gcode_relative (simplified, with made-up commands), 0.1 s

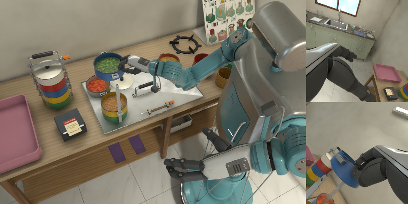R 554 -228 349, 53 -39 -75, 65 -39 66, 0, tips 19 51 117, 23 62 124, 4 60 128. L 436 317 625, 44 -72 -54, -82 -57 10, 96, tips 15 12 123, 21 -106 124, 4 -106 125. Base. Camera 573 595 1137, -11 -63 -77, -99 13 4

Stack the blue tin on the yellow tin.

T1 G91 G1 X-0.2 Y-0.5 Z-4.5 A-0.2 B0.0 C0.2 S0.0
